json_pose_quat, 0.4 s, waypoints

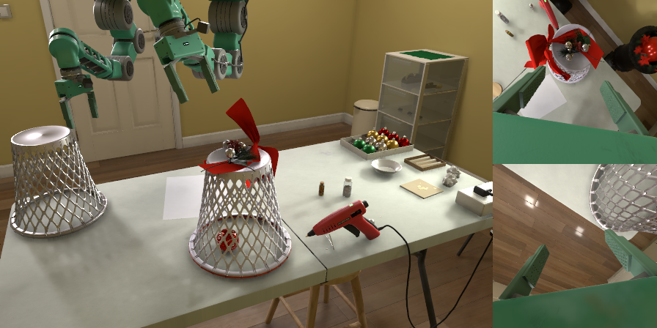R 375 -153 233, 1 7 -100, 100 -7 0, 104. L 545 353 408, 15 45 -88, 95 -31 0, 101. Base. Camera 1401 744 665, -86 -27 -43, -30 95 -1
{"right": {"position": [0.375, -0.153, 0.233], "rotation": [0.023, -0.731, -0.682, -0.028], "gripper": 0.104}, "left": {"position": [0.545, 0.353, 0.408], "rotation": [0.142, -0.785, -0.569, -0.199], "gripper": 0.101}, "base": [0.000, 0.000, 0.000]}

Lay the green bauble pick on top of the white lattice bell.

{"left": {"position": [0.545, 0.352, 0.409], "rotation": [0.141, -0.786, -0.569, -0.197]}}
